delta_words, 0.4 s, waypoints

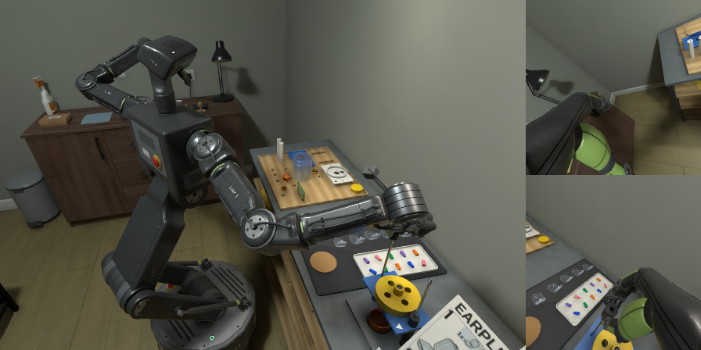R 312 525 544, -11 95 28, 88 -4 47, 14, tips 16 31 124, 24 59 125, 6 61 125, -10 43 56, -22 41 51. L -428 430 1475, 0 100 0, -73 0 -68, 96, tips 15 12 123, 21 -106 124, 4 -106 125, -13 -107 122, -28 -104 102. Base. Camera 815, -1 55 84, 100 3 0

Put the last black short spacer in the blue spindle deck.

R down 9 near 1 close 14t500510497i498496498m500495498r500500500l500500500 L right 0 B500500500
